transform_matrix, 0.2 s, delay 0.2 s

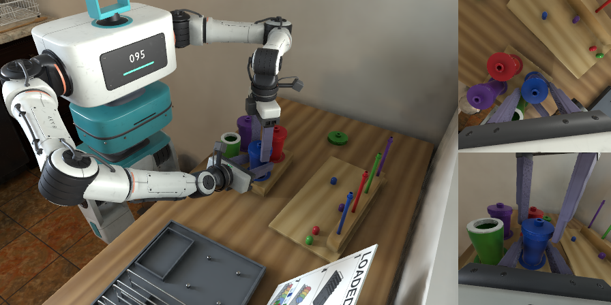R 440 162 924, 6 95 -31, 100 -6 0, 56. L 440 155 980, 0 0 -100, 79 -62 0, 78. Base. Camera 855 -512 1578, -49 62 -62, 78 62 1
right matrix: 0.019 0.998 0.057 0.440 0.309 -0.060 0.949 0.162 0.951 -0.001 -0.309 0.924; gripper: 0.056
left matrix: 0.619 0.785 0.003 0.440 0.785 -0.619 0.001 0.155 0.003 0.002 -1.000 0.980; gripper: 0.078
base: 0.000 0.000 0.000

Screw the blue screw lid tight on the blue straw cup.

right matrix: 0.021 0.998 0.057 0.440 0.309 -0.060 0.949 0.162 0.951 -0.002 -0.310 0.924; gripper: 0.046
left gripper: 0.057
